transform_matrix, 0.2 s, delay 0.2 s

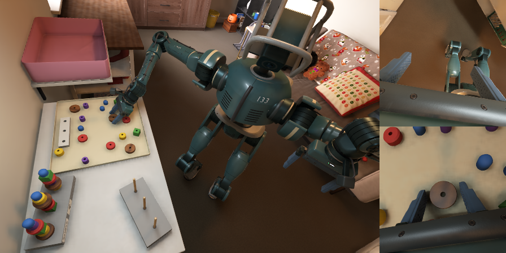R 381 -515 20, 55 -32 -77, -50 -87 0, 60. L 299 292 320, 0 0 -100, 0 -100 0, 110. Base. Camera 753 79 778, -60 -26 -76, -57 80 17
right matrix: 0.667 -0.498 0.554 0.381 -0.381 -0.867 -0.321 -0.515 0.640 0.003 -0.769 0.020; gripper: 0.060
left matrix: 1.000 0.000 0.000 0.299 0.000 -1.000 0.000 0.292 0.000 0.000 -1.000 0.320; gripper: 0.110
base: 0.000 0.000 0.000

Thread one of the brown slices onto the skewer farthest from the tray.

right matrix: 0.667 -0.499 0.553 0.381 -0.382 -0.867 -0.321 -0.515 0.640 0.003 -0.769 0.020; gripper: 0.009
left matrix: 1.000 0.000 0.000 0.300 0.000 -1.000 0.000 0.293 0.000 0.000 -1.000 0.320
